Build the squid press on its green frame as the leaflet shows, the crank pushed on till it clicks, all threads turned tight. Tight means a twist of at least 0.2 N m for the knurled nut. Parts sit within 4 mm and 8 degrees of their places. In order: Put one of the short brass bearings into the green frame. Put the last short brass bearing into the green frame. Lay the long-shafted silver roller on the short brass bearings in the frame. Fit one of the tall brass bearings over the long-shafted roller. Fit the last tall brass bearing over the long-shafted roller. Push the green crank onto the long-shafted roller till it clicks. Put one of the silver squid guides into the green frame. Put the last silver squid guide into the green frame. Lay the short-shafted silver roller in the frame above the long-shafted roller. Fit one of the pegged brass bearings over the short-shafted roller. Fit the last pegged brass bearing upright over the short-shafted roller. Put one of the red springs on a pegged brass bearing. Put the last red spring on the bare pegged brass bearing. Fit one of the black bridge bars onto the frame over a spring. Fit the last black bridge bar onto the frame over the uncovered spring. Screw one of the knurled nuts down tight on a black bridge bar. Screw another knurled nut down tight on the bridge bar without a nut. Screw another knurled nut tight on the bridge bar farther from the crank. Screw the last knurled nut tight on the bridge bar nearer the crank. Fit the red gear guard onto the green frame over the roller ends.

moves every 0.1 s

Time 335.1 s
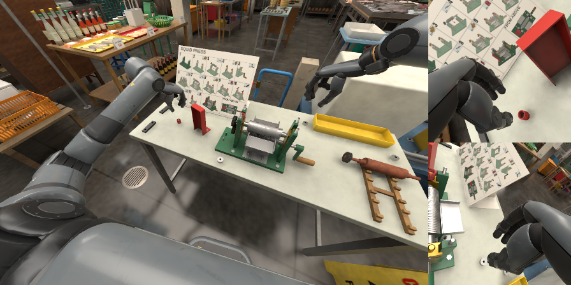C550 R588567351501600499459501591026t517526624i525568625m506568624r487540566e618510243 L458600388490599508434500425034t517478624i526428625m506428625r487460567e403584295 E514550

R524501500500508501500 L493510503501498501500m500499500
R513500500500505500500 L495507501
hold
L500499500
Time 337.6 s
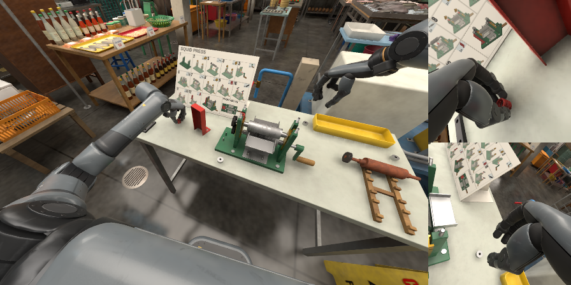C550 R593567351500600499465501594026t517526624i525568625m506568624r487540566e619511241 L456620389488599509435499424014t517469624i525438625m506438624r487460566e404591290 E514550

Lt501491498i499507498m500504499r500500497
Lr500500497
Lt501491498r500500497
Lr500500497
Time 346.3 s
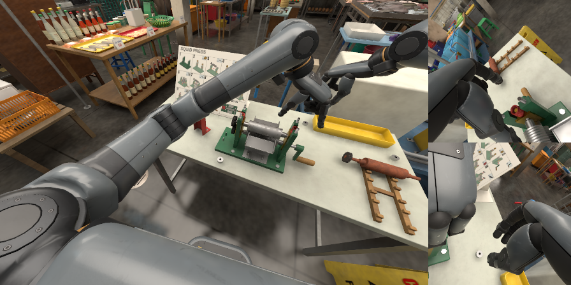C550 R593567351500600499465501594026t517526624i525568625m506568624r487540566e619511241 L570571335508599507408505539069t517513622i529399625m506456575r487460567e470566321 E514550

L500489500
L500477500
L499463500
L495455501t500490502i500501500
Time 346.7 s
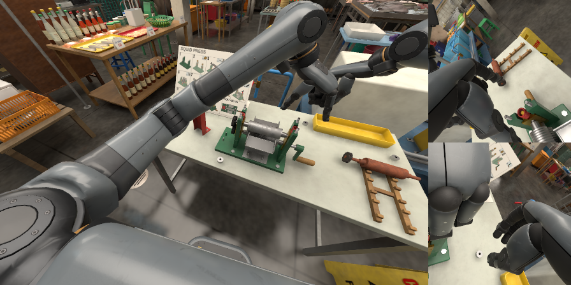C550 R593567351500600499465501594026t517526624i525568625m506568624r487540566e619511241 L570565335508599507408505539069t517513622i529399625m506456575r487460567e472561321 E514550

L480463506500499501500t500485502i499506500
L464479511499498501500t500483498i499509500
L453497515t500487493i499508499
L449511516499498500500t500488486i499508493
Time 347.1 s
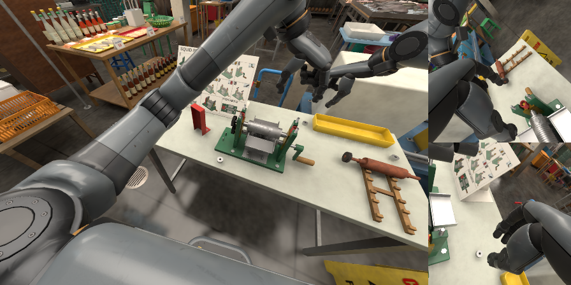C550 R593567351500600499465501594026t517526624i525568625m506568624r487540566e619511242 L556552339507600506407504537045t517494621i528409625m506456575r487460567e465558324 E514550

L448518516499498501500t500489487i499510488
L449519516499498501500t500490491i499511485
L449519515499498501500i499510490
L450519515499498501500i499509495
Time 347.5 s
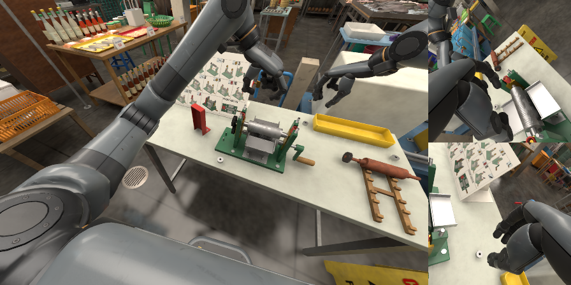C550 R593567351500600499465501594026t517526624i525568625m506568624r487540566e619511241 L537559345507600506406504534026t517482608i527422611m506456575r487460567e448567323 E514550

L449519516499498501500t500497500i500503499
L449519516499498501500t500499500
L449519516498498501500t501497500i500502499m500500499r500500499
L449518516499498501500t500501500i500502500m500500501r500500501
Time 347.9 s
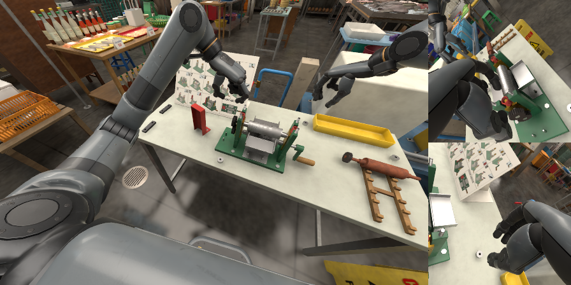C550 R593567351500600499465501594026t517526624i525568625m506568624r487540566e619511241 L512568353506600504405504531021t517479607i526427609m506456574r487460567e432574318 E514550

L449518516499498501500t500500499i500502500m500500501r500500499e464502486
L449518516499497502500t500496499i499505499m500500498r500500498e461496485
L449518516499497501500t500499500i500501500m500500499r500500499e467498484
L450518516499498501500i500499501m500500501r500500501
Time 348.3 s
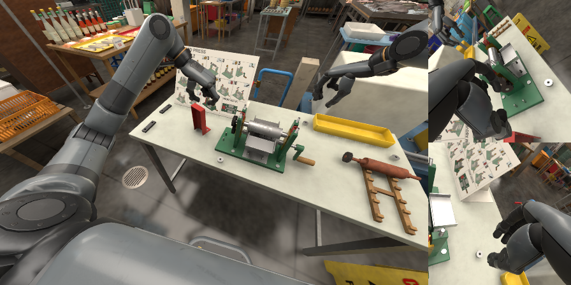C550 R593567351500600499465501594026t517526624i525568625m506568624r487540566e619511241 L490575360505600503404504527016t517477607i526431608m506456574r487460565e417575311 E514550

L450518516499498501500t500502501m500500501
L450518516499498501500i500499500
L449518516499498501500e475491485
L449518515499498501500e476487486
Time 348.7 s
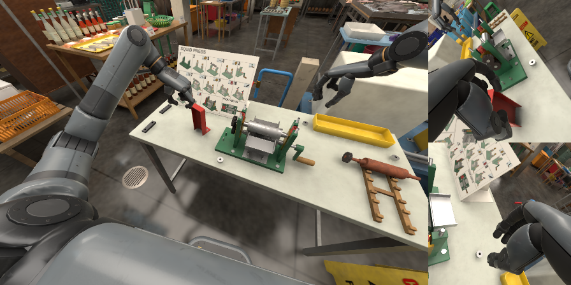C550 R593567351500600499465501594026t517526624i525568625m506568624r487540566e619511241 L468584366504600502403504524019t517478608i526429609m506456575r487460567e407574305 E514550

L449517515499497501500
L450518516499497501500
L450518517
L450518516500498501500
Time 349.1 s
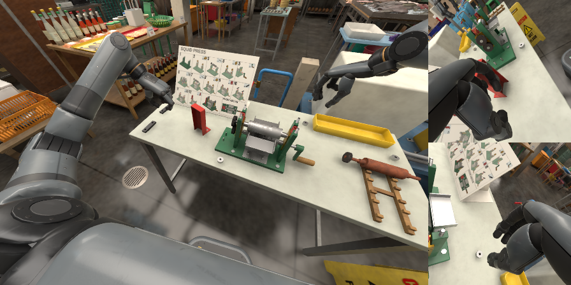C550 R593567351500600499465501594026t517526624i525568625m506568624r487540566e619511241 L446591373504600501402503521019t517478608i526429609m506456575r487460567e402572301 E514550

L450518516499498501500e495489499
L450518515499498501500e496484502
L455522514500498501500e501491504
L464527512500498501500e505497506
